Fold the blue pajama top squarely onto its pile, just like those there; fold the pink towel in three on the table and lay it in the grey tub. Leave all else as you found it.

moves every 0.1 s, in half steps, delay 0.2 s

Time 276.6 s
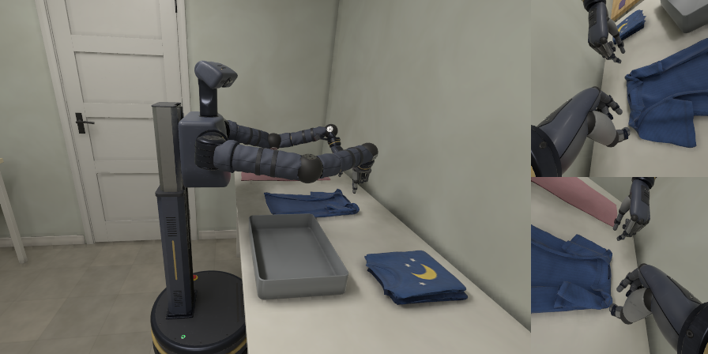C520 R602612537499600500528500596015t515526624i515568625m507543574r490540566l478539559e537569463 L595612590499600500450500586017t515475624i515431625m507456574r490460566l479461559e513587633

R444468475500516500500 L440468509500484500500
R444474475500516500500 L439474511500484500500
R444478475500514500500e474480440 L442478510500486500500
R447482475500512500500e472478446 L444482510500488500500
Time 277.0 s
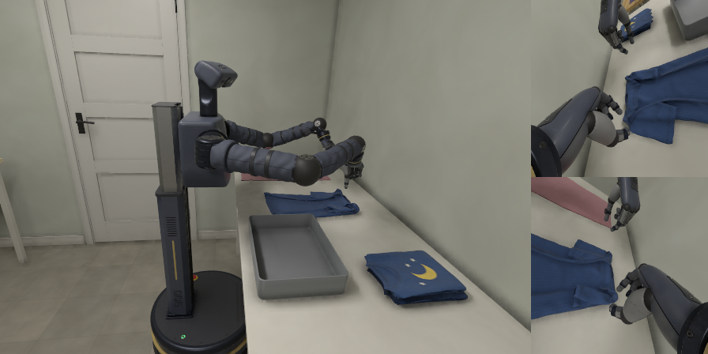C520 R590605532500600501540499592015t515526624i515568625m507543574r490540566l478539559e532565448 L582605593500600500439500579017t515475624i515431625m507456574r490460566l479461559e505589644

R453486477500512500500 L448486508500490500500
R470492487 L468492504500494500500
L489498502
R500500500
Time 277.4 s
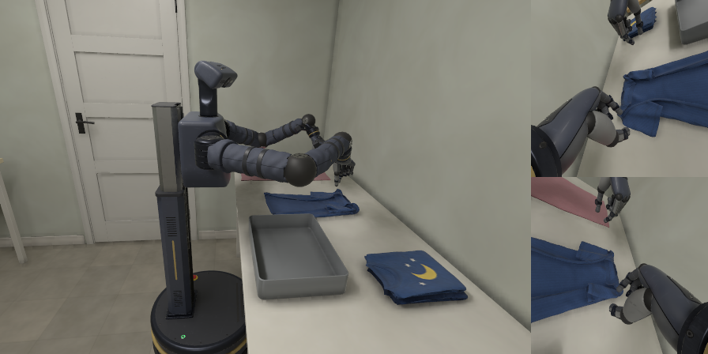C520 R580602527501600501547499588015t515526624i515568625m507543574r490540566l478539559e527562439 L572602594501600500433500574017t515475624i515431625m507456574r490460566l479461559e498590651

hold
hold
Lt512494500i500492501m500500502
Lt537478494i500467498m498493527r500501513l500501503
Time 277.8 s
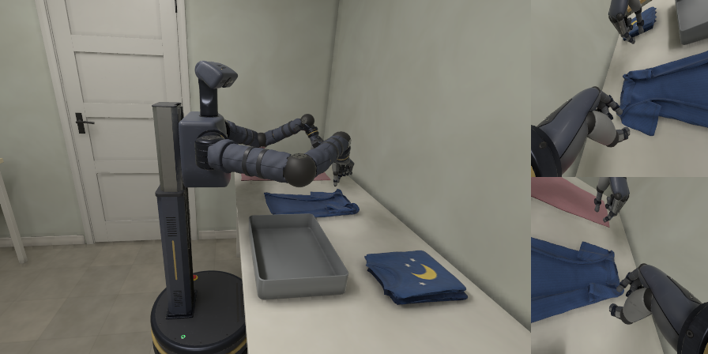C520 R580602527500600501547499588015t515526624i515568625m507543574r490540566l478539559e527561439 L572603594500600500433500574017t515475624i515431625m507456574r490460566l479461559e498590651

Lt549459479i502445486m496454551r496477546l497496526
Lt538445463i507439472m496401530r492427549l489465544
Lt506441456i509462478m496400498r492397514l485426529
Lt492460468i509484488m503438477r497425489l484427502
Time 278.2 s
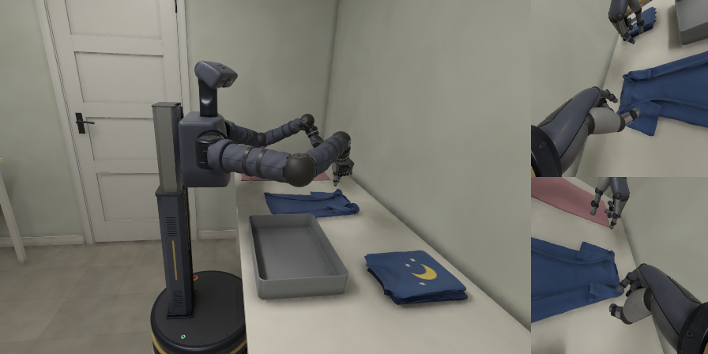C520 R580602527500600501547499589015t515526624i515568625m507543574r490540566l478539559e527561439 L572603594500600500433500574029t567437606i517377614m501410626r486436614l478455588e498590651

Lt487481486i506493493r500469484l488457486
Lt491494498m503495495r500490491l497486490
R497500500t500503500i500497500 L498500499500498500500i501497496r500493493l498494494
R484504499t500505500i500495500 L495508494500496500500l499494494
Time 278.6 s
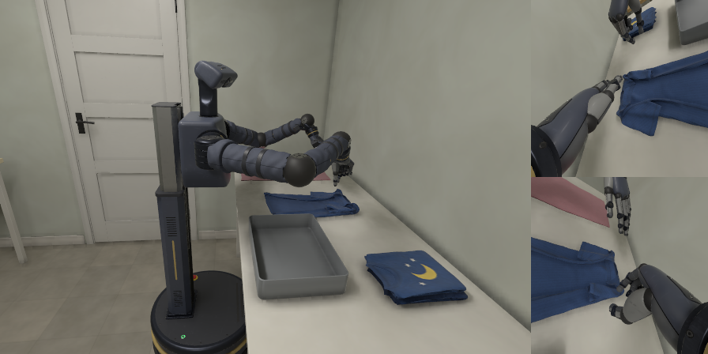C520 R580602527500600501547499589015t515526624i515568625m507543574r490540566l478539559e527561439 L572603594500600500433500574030t558397575i527357598m504347603r482359602l461383591e498590651

R465508498500496500500 L490516486498496499500m500499499
R451510497500494500500t500504500i500495500 L485524480498494499500m500499498
R445512498500494500500t500503500i500495500 L482528477500492497500
R442516499500494500500t500503500i501495500 L483530476500492497500m500499498
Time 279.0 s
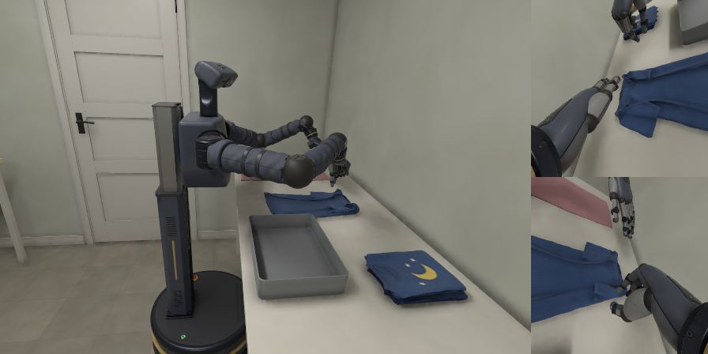C520 R574604527500600501545499590008t515531624i515563625m507543574r490540566l478539559e525562436 L570606592500600499431501572030t556396575i527357597m504346602r483355597l460377585e497593651

R441520500500494500500t500503500i501495500 L483532476497492498500m500499498
R440522502500492500500t500504500i501495500 L484536474497492498500m500498497
R436524504499492502500i500495500e487502484 L486538475497490498500
R437526507499492502500t500504500i500495500 L487538474498490496500m500497497
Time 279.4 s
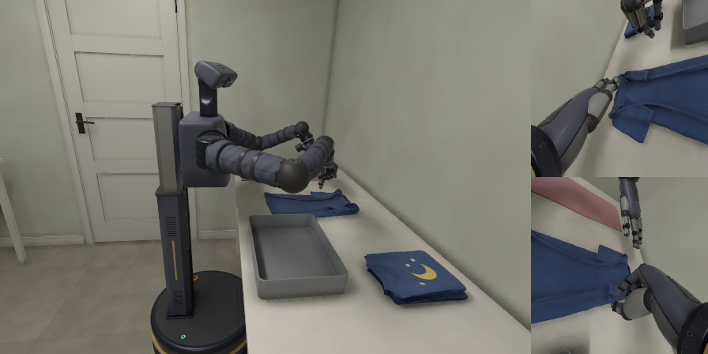C520 R562608527501600501540499592001t515534624i516557626m507543574r490540566l478539559e522564431 L567613587503600498426503568029t556396575i527357597m504349605r483355597l460377585e493597652

R438528508500492500500t500504500i501495499 L488540475500490497500
R439532511500492500500t500504500 L491542474498490499500m500497496
R442534513502492501500t500504500i500498500 L492544473497490498500m500498497
R444534517502492501500t500504500 L496544475498490496500m500500499
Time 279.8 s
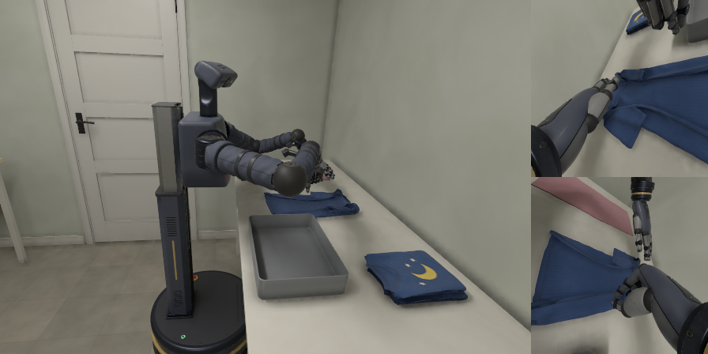C520 R548614529501600500535500594000t515538624i517552625m507543574r490540566l478539559e520566429 L564621581504600497421505562030t556396575i527357597m504346602r483355597l460377585e491603650

R444536517500492500500t500504499i500497499 L499544477498490496500m500501501
R446536521500490500500t501514495i502486494m500500498r500500498l501500499 L500542478497490498500
R447538527500490500500t501509497i502491497m500500497r500500497l501500497 L502542480498492499500
R448540532500492500500t500505499i501495499m500500497r500500497 L505542479500494500500
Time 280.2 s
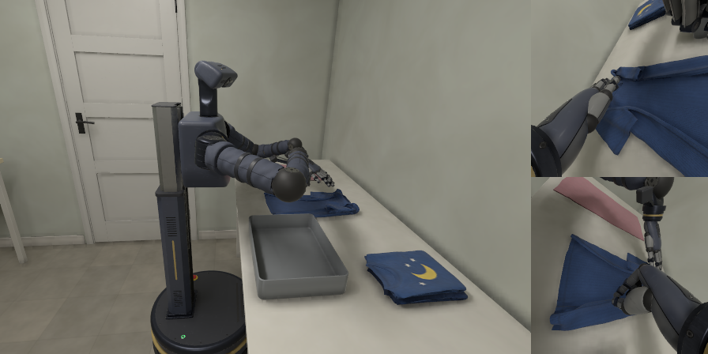C520 R536622533500600501529499596000t515541624i517551625m507543573r490540565l479539559e520570430 L564631576507600495417508555030t556396575i527357597m504346602r483355597l460377585e489608648

R450542533500492500500t501504499m500500497r500500497l500500498e519526533 L507544480500496500500
R455544530500492500500m500500497l500500498e517524531 L507542480
R464544526500492500500r500501498l500501498 L507540483501496498500
R476544517500492500500i501495498 L506536485
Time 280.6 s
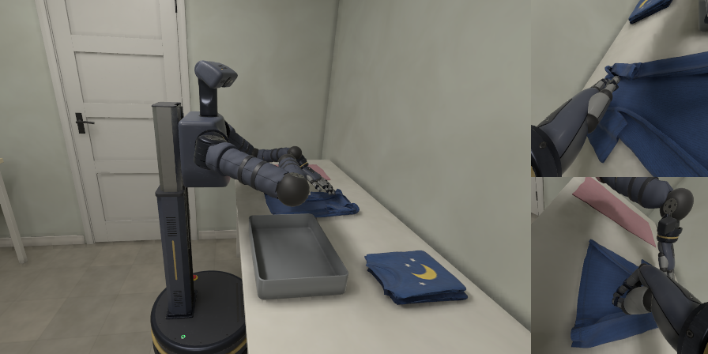C520 R526630540501600500523499597000t515540625i517552626m507544569r490540562l479539556e524576436 L565640572507600495415508553030t556396575i527357597m504347602r483355597l460377585e488613644

R489544509t500504498 L505534489
R496544502500498500500i501496499 L508532496
R500540500 L508528499
R500526500 L506518499
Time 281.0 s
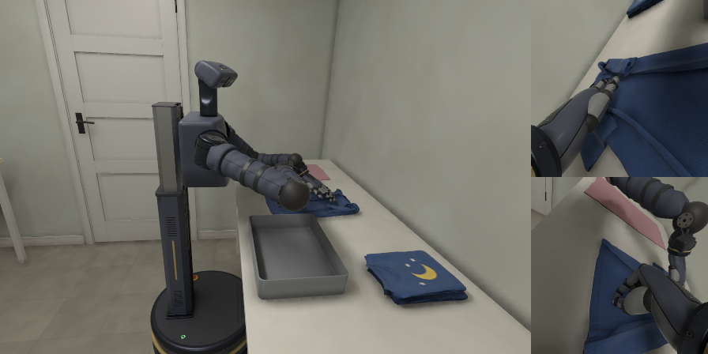C520 R523640542500600500519500598000t515540624i517552626m507544568r490541560l479540555e525582439 L567647569508600496415509551030t556396575i527357597m504347602r483355597l460377585e488616641

hold
Rt502514495i502487495l500500501
Rt503525489i504476488m500500499l500500499
Rt504531485i505470483m500501498r499501498 L502500501
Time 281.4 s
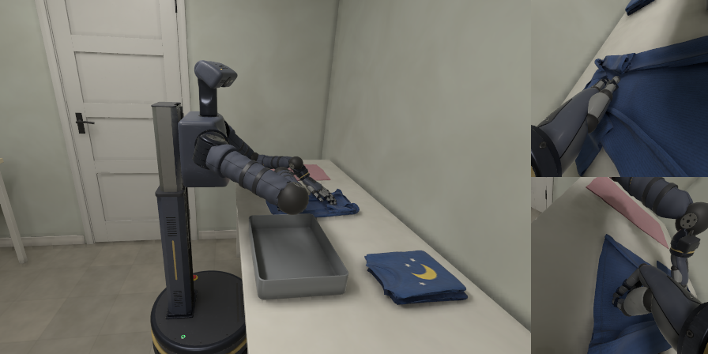C520 R523643542501600501519499598000t515540624i518550625m507544568r490541560l479540555e524583439 L567649569508600496415509551030t556396575i527357597m504347602r483355597l460377585e488617640

Rm500500497l500501498
Rm500500497r500501497l500501498
Rm500500497l500501498
Rm500501498r500501498
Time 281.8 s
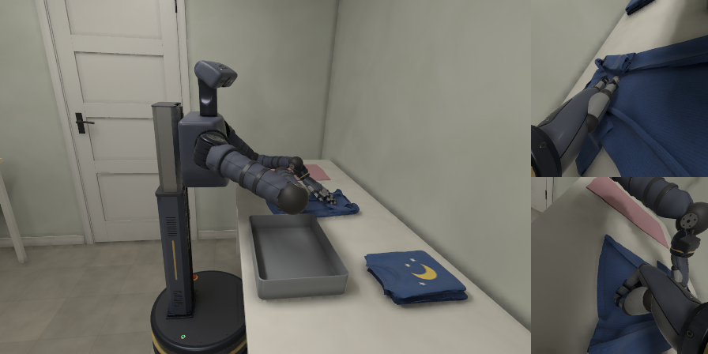C520 R523643542501600501519499598000t510543623i517548625m507544565r490542558l478541553e524584439 L568650569508600496415509551030t556396575i527357597m504347602r483355597l460377585e488617640

Rl500500499
hold
Rr500501499
L506502502
L515504503500500503500
L519502504e517490497
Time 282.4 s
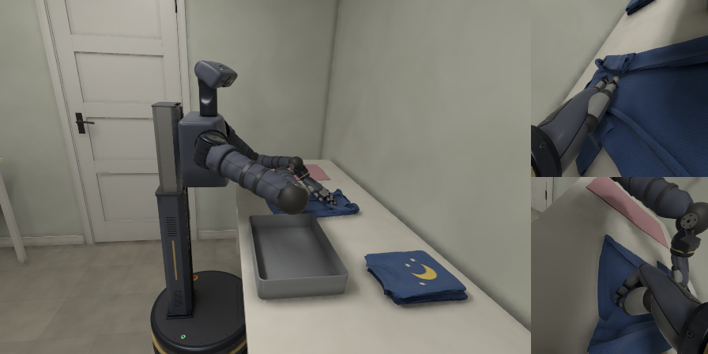C520 R523643542501600501519499598000t510543623i517548625m507545563r490543556l478542551e524584439 L568650569508600496415509551030t556396575i527357597m504347602r483355597l460377585e488617640

L522500503
L527500504
L528500502
L529500503
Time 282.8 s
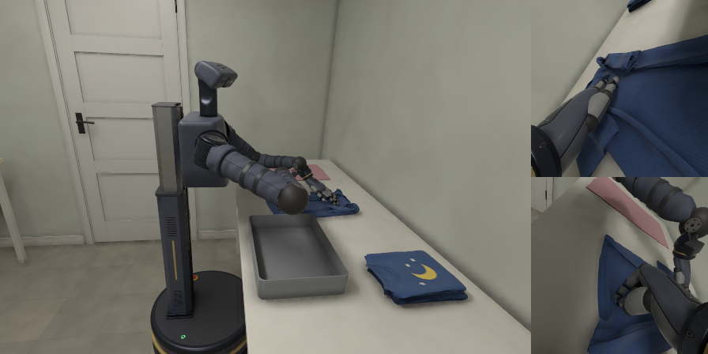C520 R523643542501600501519499598000t510543623i517548625m507545563r490543556l478542551e524584439 L573650570506600496415507552030t556396575i527357597m504347602r483355597l460377585e491615639

L531500505
L531500505
L534500504
L534500504
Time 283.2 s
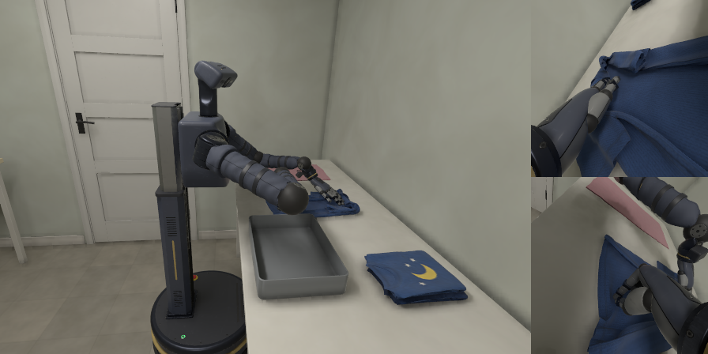C520 R523643542501600501519499598000t510543623i517548625m507545563r490543556l478542551e524584439 L579650571506600496415507552030t556396575i527357597m504347602r483355597l460377585e495614636

L534502504
L534502504500498497500
L535502505
L534502504500500497500
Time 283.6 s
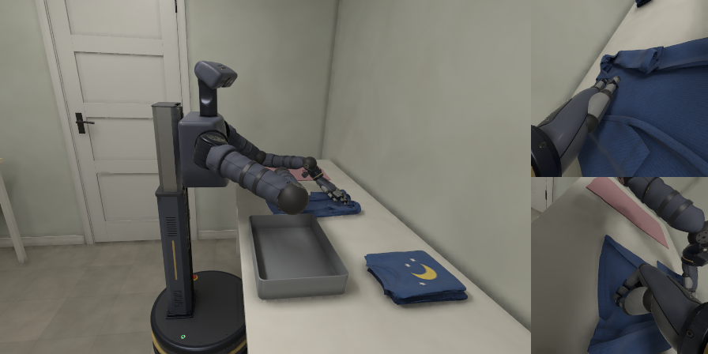C520 R523643542501600501519499598000t510543623i517548625m507545563r490543556l478542551e524584439 L586650572507600496414508551030t556396575i527357597m505347602r483355597l460377585e498612633

L534502504
L531504505498500499500
L531502505
L531504505498500499500
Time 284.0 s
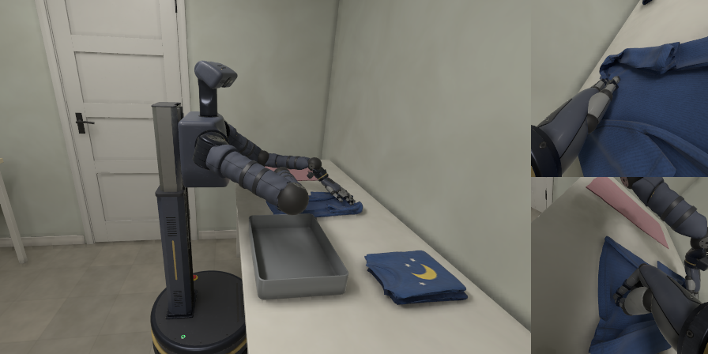C520 R523643542501600501519499598000t510544623i517548625m507545563r490543556l478542551e524584439 L593651573508600495415509551030t556396575i527357597m504347602r483355597l460377585e502611630

L529504503500500497500
L527502504
L525502503500500497500
L523502502
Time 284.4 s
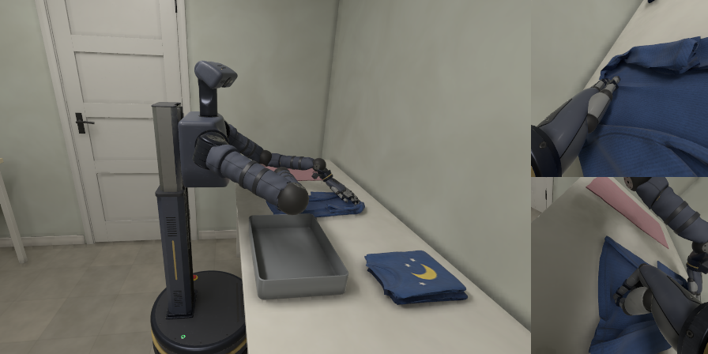C520 R523643542501600501519499598000t510544623i517548625m507545563r490543556l478542551e524584439 L600651574509599495415511551030t556396575i527357597m505347602r483355597l460377585e505609626

L520502502
L515500503
hold
hold
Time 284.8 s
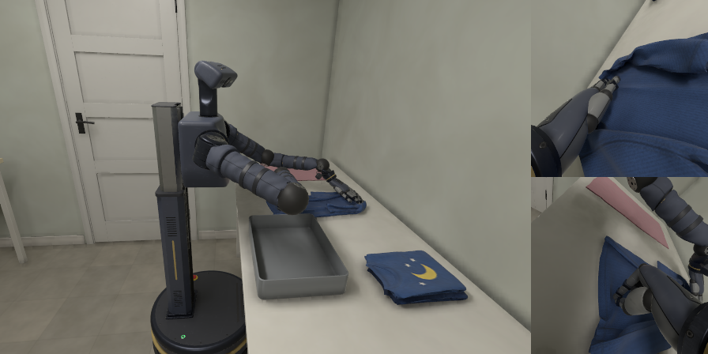C520 R523643542501600501519499598000t510544623i517548625m507545563r490543556l478542551e524584439 L604651574510599494415512551030t556396575i527357597m505346602r483355597l460377585e507608624

hold
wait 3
R500484497t508526487i505474485 L500484500
R500464497t507513494i502488494m500499503r500498502l501500501 L497466500500500503500
R500452500t506491501i499511501m500498507r500496505l501498505 L496454502502500504500
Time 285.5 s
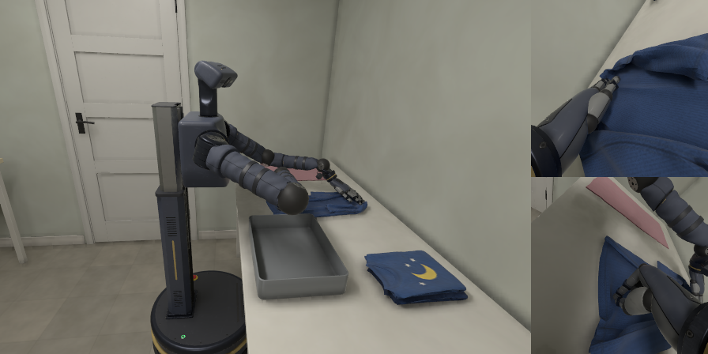C520 R523642542500600500519500598000t510544623i517548625m507545563r490543556l478542551e524583439 L604651574510599494415512551030t556396575i527357597m504347602r483355597l460377585e507608624

R500452500500504500500t505479502i498517500m499500508r500499506l501497506 L492452504502500504500
R507452497500508500500t503480502i498520501m499500506r500499505l500498506 L491450506502502504500
R513452495500512500500m500500505 L487450508502504504500
R520452492500516500500t500495500i499508500m500500502r500500502e501466491 L484448513502504504500
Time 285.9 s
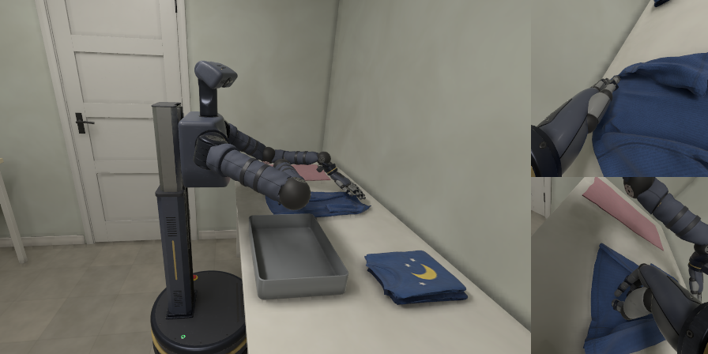C520 R523632542501600500522499598012t515527625i516564625m506544571r490541562l479539557e525578438 L602640575508600496415509552030t556396575i527357597m504347602r483355597l460377585e509604626

R528454491500516500500m500500502r500500502l501500501 L479446517502504504500
R539454486499516502500r500500502 L475448522502506504500e495476531
R549456483499516502500r500500502 L471450524502506504500e493476534
R557460478500516500500 L466452528502506504500
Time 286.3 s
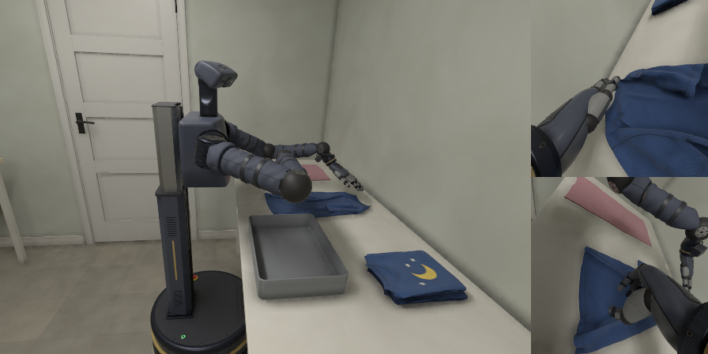C520 R529622540500600500533500594020t515522625i515571625m506543574r490540565l479539559e525571436 L598629578505600497417506555030t556396575i527357597m504347602r483355597l460377585e508600631

R563464476500516500500 L464454531502506504500
R570468473500514500500 L462456534502504504500
R573474473500514500500 L460460536502504504500
R576480472500514500500 L460466536502504504500
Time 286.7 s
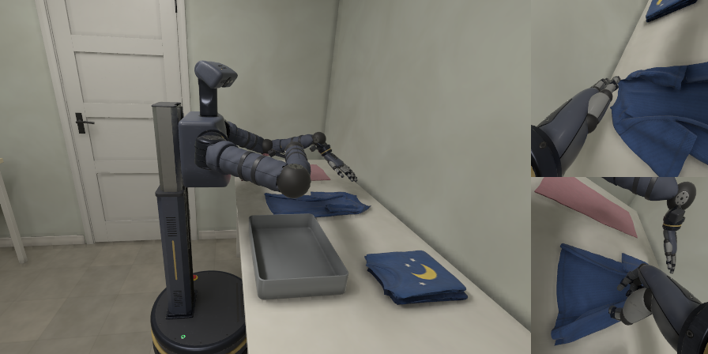C520 R542614534500600500544500590020t515522625i515571625m506543575r490540566l479539559e523567432 L590619585503600499419503558030t556396575i527357597m504347602r483355597l460377585e505596639

R573484473500512500500 L462470534500504503500
R569490475498512499500 L463474532500504503500
R562492477500510497500 L468480529502504504500
R536496486501506498500 L480488518500502503500
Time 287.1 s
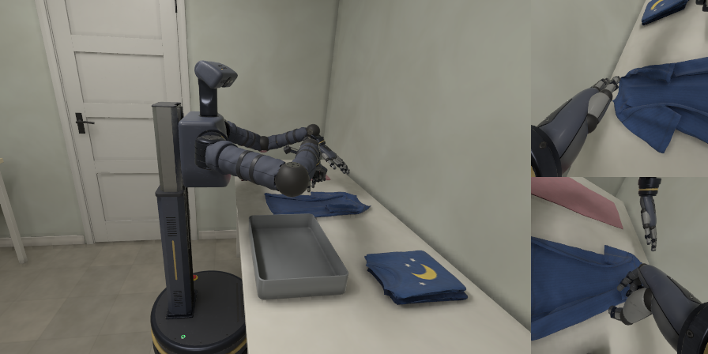C520 R558610529500600500552500585020t515522625i515571625m506543575r490540566l479539559e522566431 L582613592501600500420501561030t556396575i527357597m504347602r483355597l460377585e500594647

R513500495
hold
hold
hold
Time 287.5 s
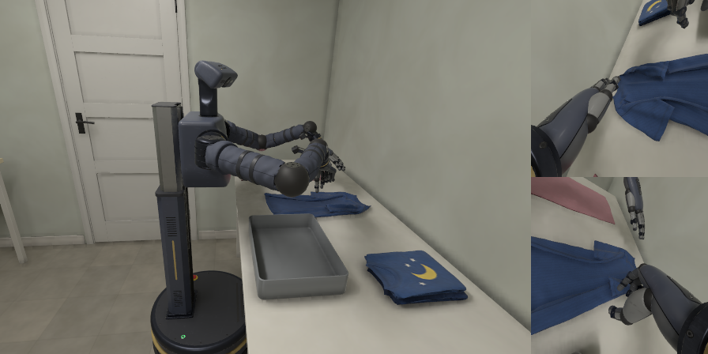C520 R563610527500600501554499584020t515522625i515571625m506543575r490540566l479539559e522566431 L580611595500600500421500561030t556396575i527357597m504347602r483355597l460377585e499593649

hold
R497500500
hold
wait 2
Lt503502500i499501502m500501501
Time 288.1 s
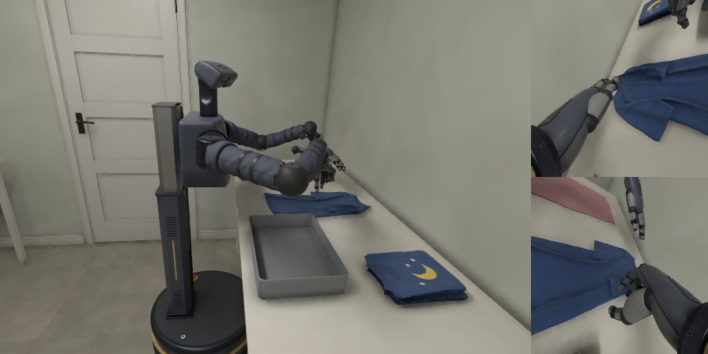C520 R563610527500600501554499584020t515522625i515571625m506543575r490540566l479539559e522566431 L580611595500600500421500561030t556396575i527357597m504347602r483355597l460377585e499593649

Lt519519511i496509510m499522517r500509509l500502502
Lt521547529i492518517m499569522r502545523l501518514
Lt499575544i490527520m501600490r505589507l510561515
Lt456589539i492527516m502580458r507591462l517579484
Lt446570521i497520511m503538452r505556451l514559462
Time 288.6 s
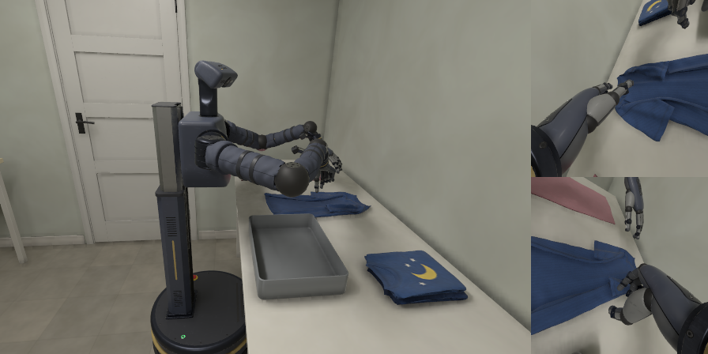C520 R563610527500600501554499584020t515522625i515571625m506543575r490540566l479539559e522566431 L580611595500600500421500561029t576440603i519374613m503418622r485405620l464402601e499593649

Lt458537505i499510505l511522464
Lt482519497r501502491l505502485
Lt490508498r500500494l502500494
Ll501500496
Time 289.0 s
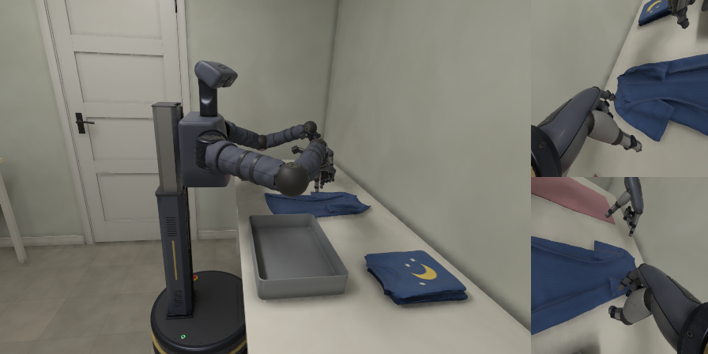C520 R563610527500600501554499584020t515522625i515571625m506543575r490540566l479539559e522566431 L580611595500600500421500561067t521507625i515394623m506456575r490461571l478461564e499593649

Lr500499496l500500497
R496500499t500501500e500490500 L500500497t498496501i500504501
R478500497500494500500 L501502488498496499500t499487501i500512502
R460500494500488500500 L502504480497494498500t500485501i500516501
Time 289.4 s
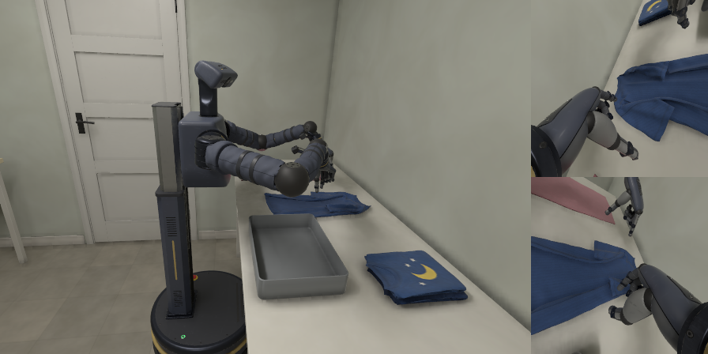C520 R562610527500600501554499584020t515522625i515571625m506543575r490540566l479539559e521565431 L580611594500600500421500561070t515511623i515395624m506456575r490460566l479461560e499593649

R449504493500484503500 L502506472496492495500t500488500i500514500
R442508492500484503500 L502508470495490494500t500489500i500512500
R441512490500482503500 L501512467493488495500t500487500i500513500
R440514492500480503500 L501512464493488495500t500487500i500513500
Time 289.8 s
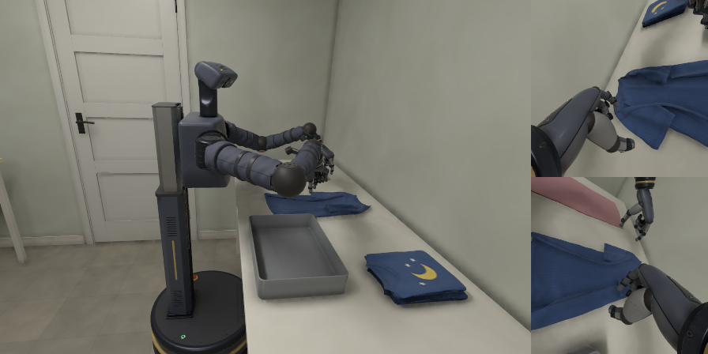C520 R552611525499600501546500589020t515523625i515571625m506543575r490540566l479539559e518566427 L580613589503600497418504556044t515494625i515414625m506456575r490460566l479461560e499596647

R439520494500478503500 L501512464495486494500t500489500i500512500
R440524492500478503500 L501512464493486493500t500491500i500505500
R441528493500478503500 L500516461493486493500t500497500i500504500
R443530494500476503500 L500516458493486493500t500497500
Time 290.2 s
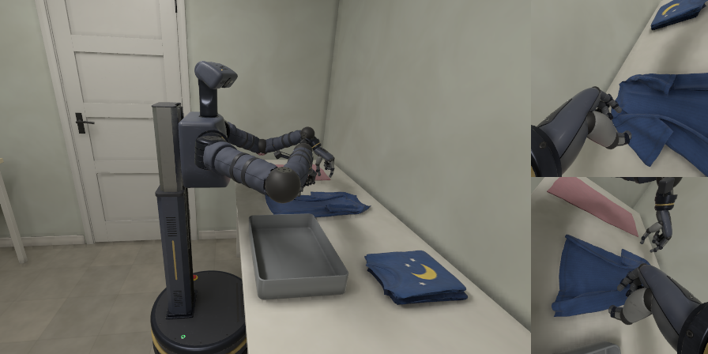C520 R539615524498600501531500595020t515523625i515571625m506543575r490540566l479539559e514568423 L581615581508599493413510548023t515480625i515428625m506456575r490460566l479461560e499600644

R447534495500476503500e488506489 L497518459493486493500t500498499i500503499
R452536496500478503500 L499518460493486493500t501489498i501511498m500500498r500500498l500499498
R456534496502478501500 L497520459493484493500t500497500i500503500m500500499r499500500l500499500
R460536499500478503500 L497522459493484493500t501491499i501507499m500500498r500500498l500500499
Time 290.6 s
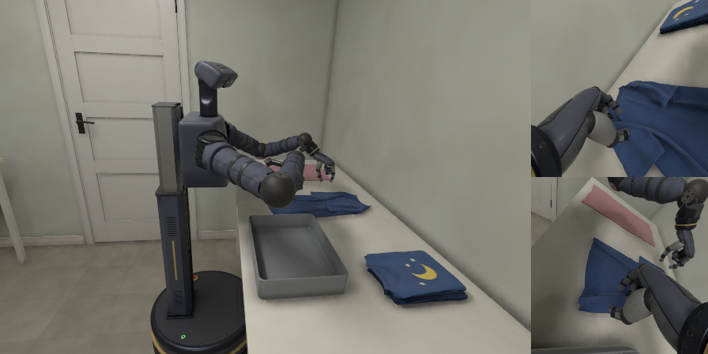C520 R528622523496600501515500599020t515523625i515571625m506543575r490540566l479539559e511570421 L581619572514598489409517537015t515475624i516433624m506456574r490460565l479461559e499605640

R464542499500480503500 L496522461493486493500t499504501i499495501m500500501r500500501l500500501
R467548499500482500500 L496522461493486493500i499495501
R477548498500486500500 L496522461493484493500
R486548500500490500500 L493522458493484493500
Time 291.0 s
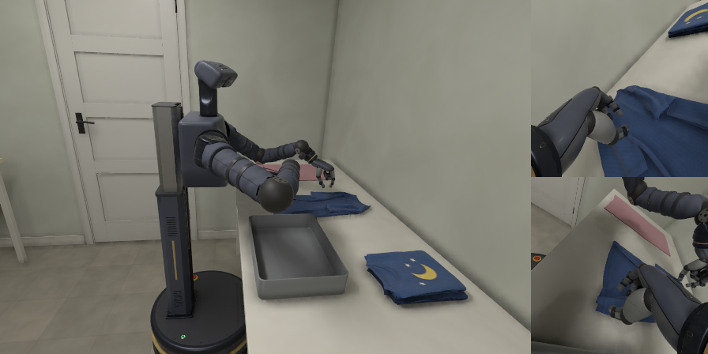C520 R520631523495600500500500600020t515523625i515571625m506543575r490540566l479539559e510574421 L580623564520597485406524526014t515473624i515433625m506456574r490460565l478461559e498611635

R494546501500494500500 L491524457496484492500e497526466
R500540500 L491524457497484493500
R500522500 L490522459497484493500
R500508500 L490524462497486493500
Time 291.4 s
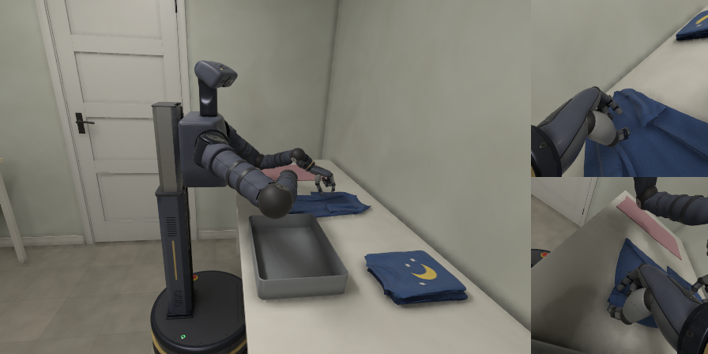C520 R518641523495600500494500600020t515523625i515571625m506543575r490540566l479539559e511579422 L579628555527595484405529514017t515475625i515431625m506456574r490460566l478460559e497617627

L491526472497486493500
L494528481496486495500
L500528490
L505530496
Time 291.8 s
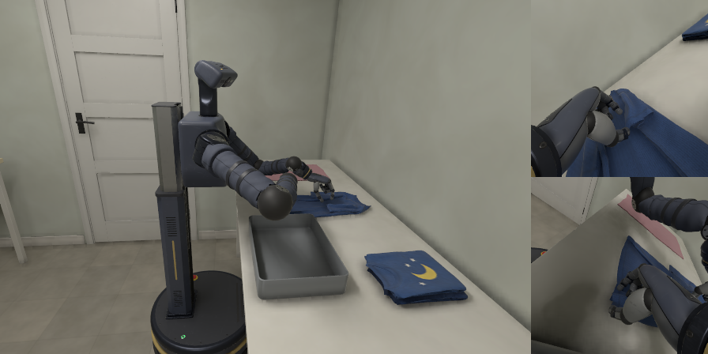C520 R518642522495600500495500600020t515523625i515571625m506543575r490540566l479539559e510579422 L577634548533593485406534503017t515475625i515431625m506456574r490460566l478460559e495623620

L507530500
L508528503
L503518502
hold
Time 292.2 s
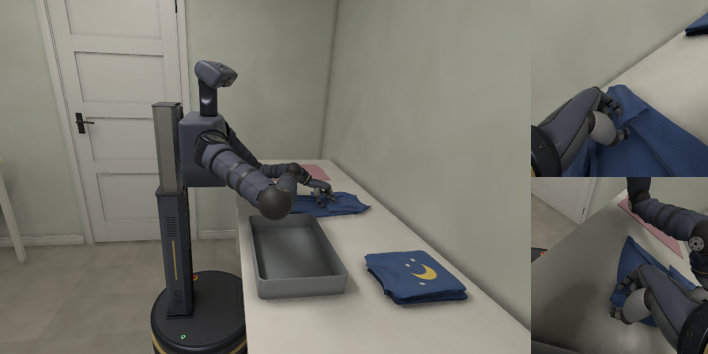C520 R518642523495600500495500600020t515523625i515571625m506543575r490540566l479539559e510579422 L579640548533593485406534502017t515475625i515431625m506456574r490460566l478460559e493625619

hold
Lt500501500
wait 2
R500498500t500505500i500496500 L503500500t500496500i500505500
L506500499
Rt500505500i500496500 L507500497t500496500i500506500
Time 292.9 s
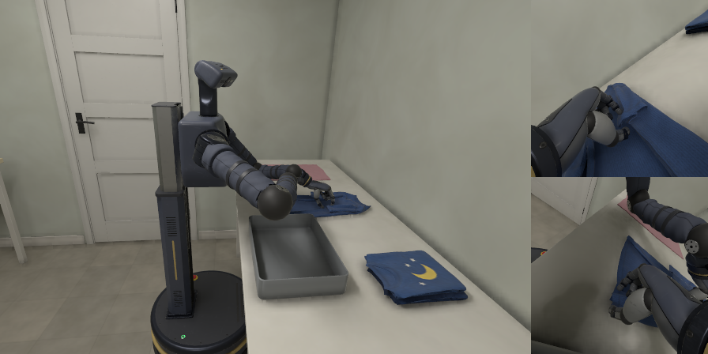C520 R518642523495600500495500600019t515523625i515571625m506543575r490540566l479539559e510579422 L579641548533593485406534502016t515475624i515431625m506456574r490460566l478460559e493625619

Rt500505500i500496500 L505500496t500496500i500506500
Rt500505500i500496500 L504498498t500496500i501506500
Rt500504500i500496500 L504498498t500496500i501506500
Rt500505500i500495500 L504498498t500496500i501506500
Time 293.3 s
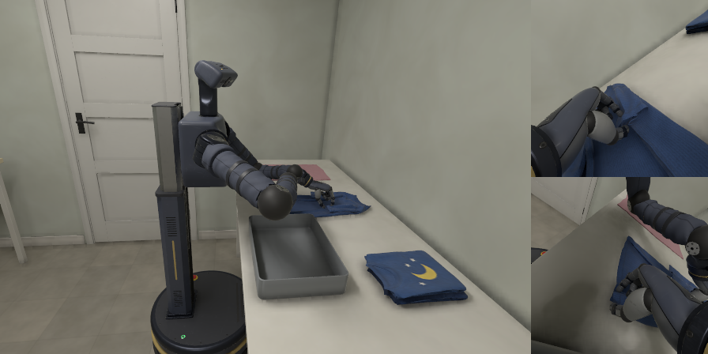C520 R518641523495600500495500600010t515530625i515566625m506543575r490540566l479539559e510579422 L580641548533593485406534502008t515470624i515438626m506456574r490460566l478460559e493625618

Rt500505500i500495500 L504500498t500496500i501506500
Rt500505500i500495500 L504500501t500496500i501506500
Rt500505500i501495500 L504498501t500495500i501506499
Rt500505500i501495500 Lt500495500i501507498
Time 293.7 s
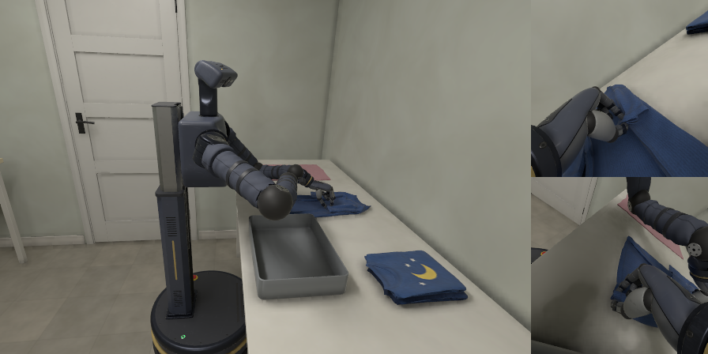C520 R518641523495600500495500600002t515535625i515561625m506543575r490540566l479539559e510579422 L581641547533593485406534502000t515465624i517445626m506456574r490460566l478460559e494625617

Rt500505500i501495500 L503498500t500494500
Rt500506500i500495500 L503498500t500493499
Rt500507499i501494499 Lt500492497i500506498
Rt500507499i501493499 Lt502480493i503518493m500500498r500499498l501500498
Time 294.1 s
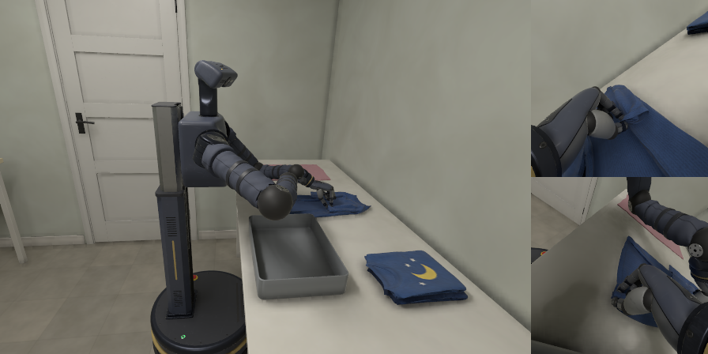C520 R518641523495600500495500600000t515540625i516557626m506543575r490540566l479539559e510579422 L582640547533593485406534502000t515463626i517448626m506456574r490460566l478460559e494625617

Rt500505499i501495499 Lt503470486i505529485m500500497r500500497
Rt501515494i502484494m500500498r500500499l500500499 Lt505466484i507532483m500500497r500500497l501500497
Rt503530488i505471487m500500497r500500497l500500498 Lm500500497r500500497
Rt504538482i507464481m500500497l501500497 Lm500500497r500500497l500500498
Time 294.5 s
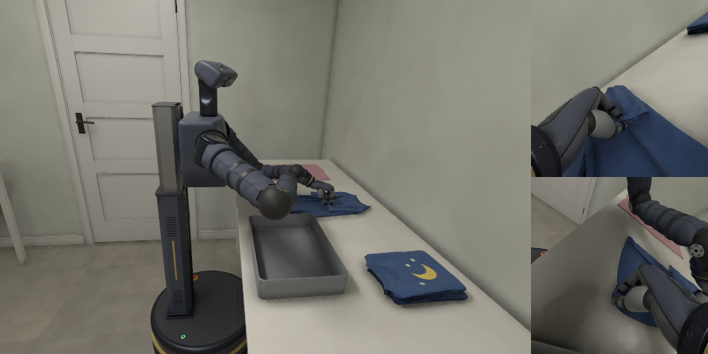C520 R518641523495600500495500600000t515540626i516556627m506543575r490540566l479539559e510579422 L582640547533593485406534502000t514462625i517448626m506456572r490460564l479460558e494625617

Rt504538483m500500497r500500497 Lm500500497r500500497l500500498
Ri507464481m500500497r500500497l501501497 Lm500500497r500500497l500499498
Rm500500497r500500497 Lm500500497l500499498
Rm500500497r500500497l500500498 Lm500500497r500499497l500499498
